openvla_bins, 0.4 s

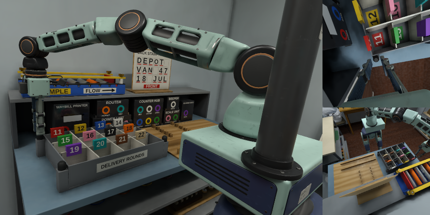R -444 72 745, -9 97 23, 67 23 -71, 32. Base. Camera 1171, 9 -97 -23

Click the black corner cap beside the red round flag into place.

128 126 128 128 128 128 0 128 128 128
